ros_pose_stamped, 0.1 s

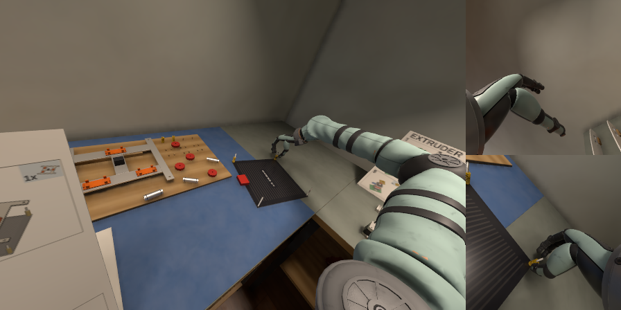R 500 -644 40, 0 0 -100, 99 -16 0, 22, tips 13 22 104, 20 57 105, 5 57 105. L 556 428 355, 69 14 -71, -70 -12 -70, 79, tips 12 7 104, 18 -85 106, 3 -85 105. Base. Head -42 20. Camera 251 -63 376, 53 -63 -57, -63 -74 23
right_pose: {position: {x: 0.5000, y: -0.6442, z: 0.0396}, orientation: {x: -0.761, y: -0.649, z: 0.001, w: 0.002}}
right_gripper: {position: 0.0221}
right_thumb: {thumb_x: 0.0132, thumb_y: 0.0222, thumb_z: 0.1040}
right_index: {index_x: 0.0204, index_y: 0.0567, index_z: 0.1053}
right_middle: {middle_x: 0.0055, middle_y: 0.0572, middle_z: 0.1054}
left_pose: {position: {x: 0.5562, y: 0.4284, z: 0.3554}, orientation: {x: -0.710, y: 0.592, z: -0.240, w: 0.296}}
left_gripper: {position: 0.0793}
left_thumb: {thumb_x: 0.0124, thumb_y: 0.0066, thumb_z: 0.1044}
left_index: {index_x: 0.0178, index_y: -0.0851, index_z: 0.1056}
left_middle: {middle_x: 0.0035, middle_y: -0.0855, middle_z: 0.1053}
base: {forward: 0.0000, left: 0.0000, turn_left: 0.000}
head: {pan: -0.732, tilt: 0.349}

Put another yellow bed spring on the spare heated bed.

right_pose: {position: {x: 0.5078, y: -0.6327, z: 0.0675}, orientation: {x: -0.755, y: -0.655, z: 0.001, w: 0.002}}
right_gripper: {position: 0.0223}
right_thumb: {thumb_x: 0.0133, thumb_y: 0.0225, thumb_z: 0.1040}
right_index: {index_x: 0.0204, index_y: 0.0567, index_z: 0.1052}
right_middle: {middle_x: 0.0054, middle_y: 0.0566, middle_z: 0.1053}
left_pose: {position: {x: 0.5559, y: 0.4285, z: 0.3555}, orientation: {x: -0.710, y: 0.592, z: -0.241, w: 0.295}}
left_gripper: {position: 0.0794}
left_thumb: {thumb_x: 0.0124, thumb_y: 0.0067, thumb_z: 0.1046}
left_index: {index_x: 0.0177, index_y: -0.0847, index_z: 0.1054}
left_middle: {middle_x: 0.0035, middle_y: -0.0848, middle_z: 0.1055}
